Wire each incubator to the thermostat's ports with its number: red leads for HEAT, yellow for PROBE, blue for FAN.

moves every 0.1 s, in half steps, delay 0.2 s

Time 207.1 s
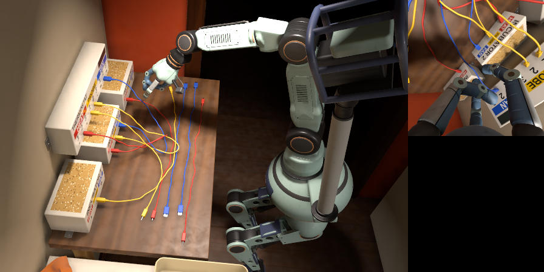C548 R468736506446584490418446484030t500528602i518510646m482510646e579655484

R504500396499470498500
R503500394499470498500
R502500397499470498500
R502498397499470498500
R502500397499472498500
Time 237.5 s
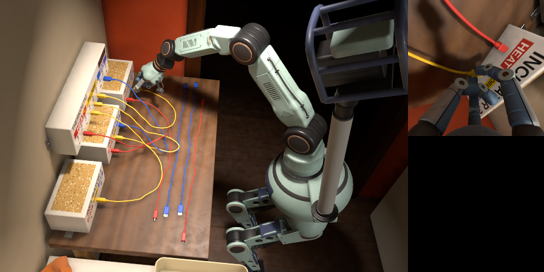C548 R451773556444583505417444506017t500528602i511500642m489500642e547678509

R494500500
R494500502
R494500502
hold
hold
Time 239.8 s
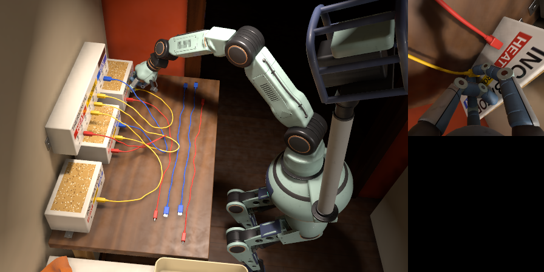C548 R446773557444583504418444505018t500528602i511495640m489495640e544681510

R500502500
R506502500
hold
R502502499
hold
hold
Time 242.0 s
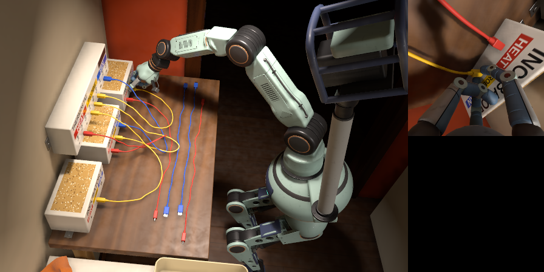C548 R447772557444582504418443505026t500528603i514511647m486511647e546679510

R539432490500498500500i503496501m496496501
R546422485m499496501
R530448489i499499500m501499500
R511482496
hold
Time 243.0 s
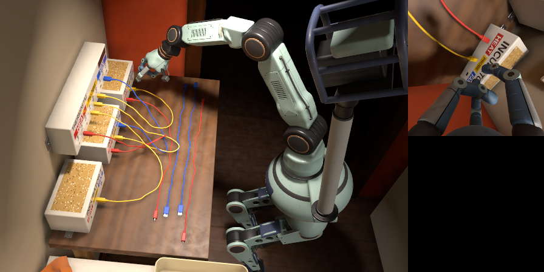C548 R456757554443582504418443505031t500528603i518510647m481511647e554670505

R511480496
R537438484
R549414471
R551414460
R544430441499490498500
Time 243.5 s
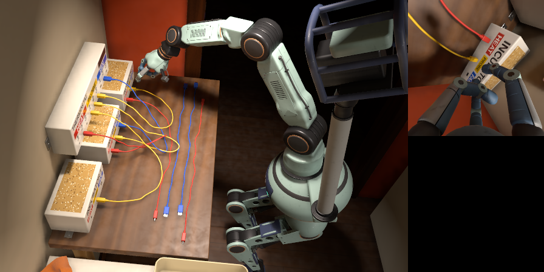C548 R459751553443582504418443505031t500528603i518510647m481511647e561665501

R534448421499478498500
R524468405499472498500
R515486396499468498500
R509496392499466498500
R507500393499468496500
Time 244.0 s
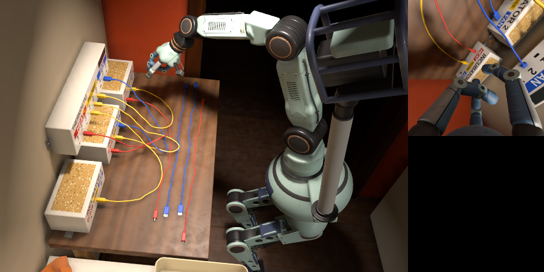C548 R469737533444583496418444492031t500528603i518511647m481511647e574657489

R507500393499468496500
R507500393499468498500
R509500394499468498500
R509500394499468498500
R507500393499468498500
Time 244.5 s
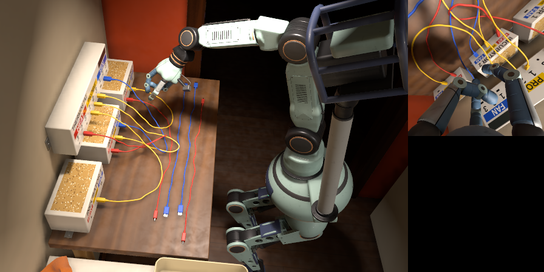C548 R471737503449584480423445468031t500528603i518511647m481511647e580655484

R507500393499468498500
R508500395499470498500
R508498395500470500500
R507498393500468500500
R507500393499468498500
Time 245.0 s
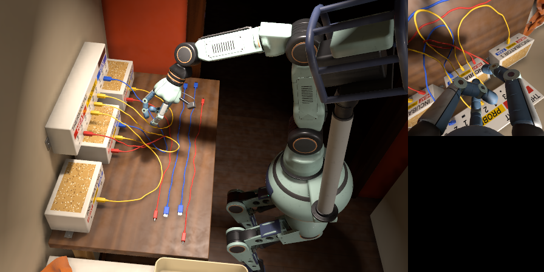C548 R474737474459585467434447446031t500528603i518511647m481511647e581654482

R507500393499468498500
R507500393499468498500
R508502395500468500500
R508506395500468500500
R507522404499466498500
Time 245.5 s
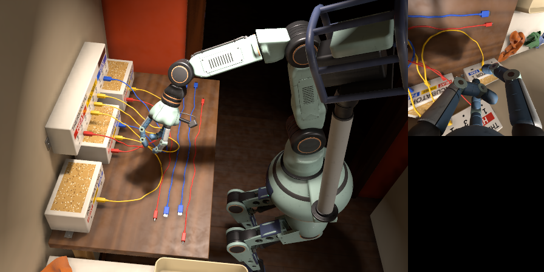C548 R477737444471586457453448429031t500528603i518511647m481511647e577656480

R504546413499464498500
R501572435500464500500
R502592461500466500500
R502600478500470500500
R501600485500472500500
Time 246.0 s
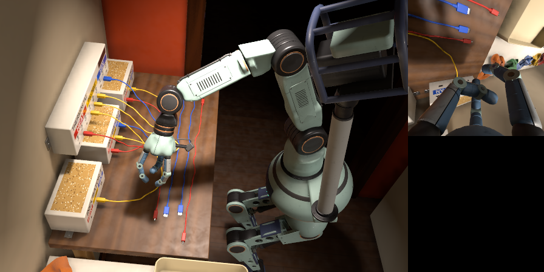C548 R479749421487586451478450416031t500528603i518511647m482511647e562662474

R499584492500482500500
R499558498
R500530500
R502510499501500502500
hold
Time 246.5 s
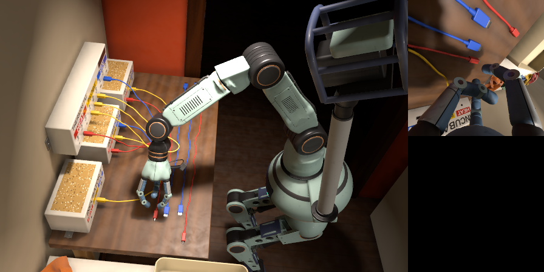C548 R479770418496586450492450414031t500528603i518511647m482511647e552669471

hold
hold
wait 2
R500506500500510500500
R502512499499520498500
R506518498499528498500
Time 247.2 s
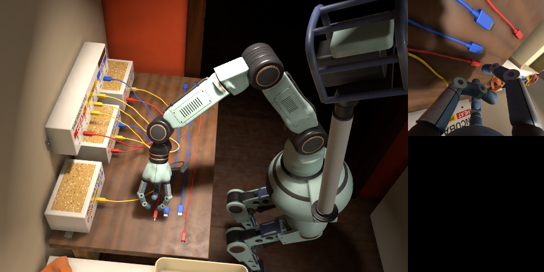C548 R480771418495587450492450414031t500528603i518511647m482511647e552668471

R506522498500532500500
R503522497500526500500
R503522497500516500500
R502520499500508500500
R500516500
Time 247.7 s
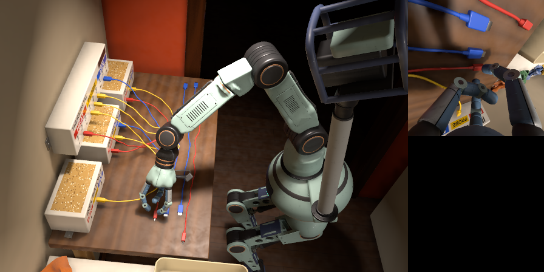C548 R480776418484586452471450418031t500528603i518511647m482511647e554667470

hold
hold
hold
hold
Ri485491496m515491496
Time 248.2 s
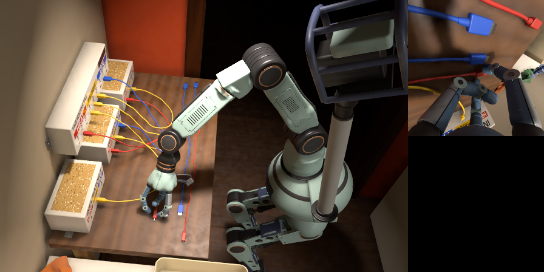C548 R480779418483586453470450419031t500528603i518511647m482511647e553668470

Ri480488489m520488489
Ri480489488m520489488
Ri479490486m521491486
Ri478494485m523496485
Ri476498485m525500485
hold
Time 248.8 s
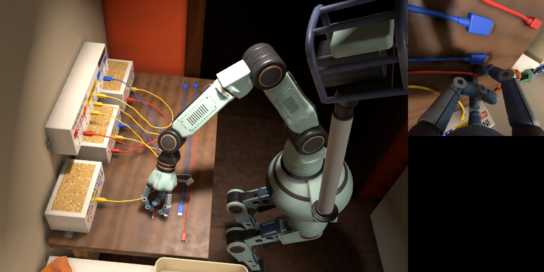C548 R480779418483586453470450419017t500528603i512501643m489499642e553668470

Rt500500499m524501486
hold
hold
hold
R500486500
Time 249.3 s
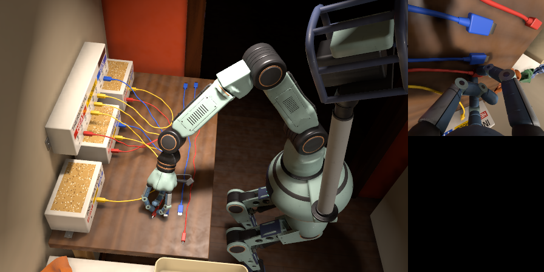C548 R480779418483586453470450419017t500528602i512502643m490500642e553668470

R503470501
R513458506500498500500
R529456515502496499500
R556466530502492499500
R580480543500486500500
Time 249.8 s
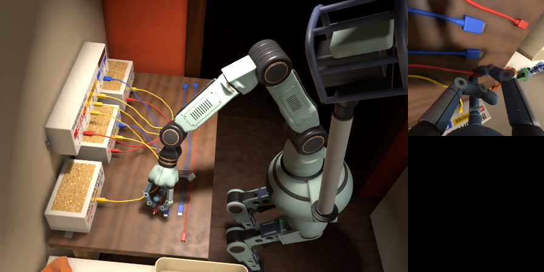C548 R483771419483587453471450418017t500528602i512502643m490500642e559664472

R589484550500484500500
R588484552500486500500
R584480558501490497500
R580472564501498497500
R571466570501514497500
